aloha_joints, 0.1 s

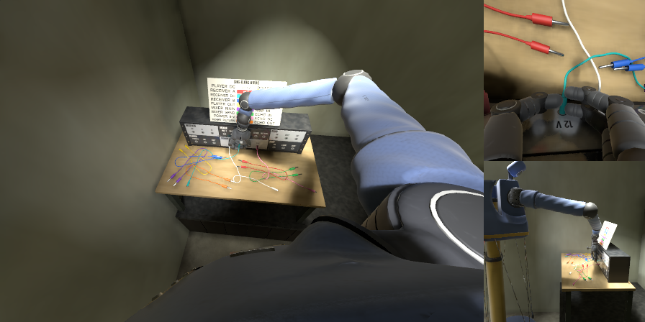R joints 78 40 -103 89 -61 -8 69, 813 -232 51, 9 9 -99, 38 92 12, 2, tips 0 -14 159, 15 9 160, -15 11 160. Torso joints 913. Head -19 53. Camera 123 -11 863, 57 -20 -80, -32 -95 1
[1.367, 0.700, -1.802, 1.546, -1.066, -0.148, 1.211, 0.01, 0.000, -0.014, 0.159, 0.015, 0.009, 0.160, -0.015, 0.011, 0.160, 0.913, -0.330, 0.925]

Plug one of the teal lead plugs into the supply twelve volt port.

[1.370, 0.696, -1.801, 1.525, -1.064, -0.141, 1.197, 0.00, 0.000, 0.007, 0.144, 0.015, -0.007, 0.150, -0.015, -0.007, 0.149, 0.913, -0.328, 0.923]
